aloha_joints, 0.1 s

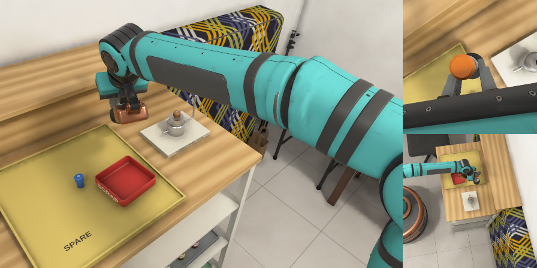R joints 12 6 97 -13 51 -152, 793 -202 947, 40 -27 -88, -56 -83 0, 29. Camera 311 295 1438, 33 -68 -65, -86 -50 10
[0.216, 0.112, 1.687, -0.234, 0.883, -2.652, 0.26]

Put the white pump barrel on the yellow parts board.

[0.151, 0.166, 1.684, -0.276, 0.845, -2.559, 0.00]
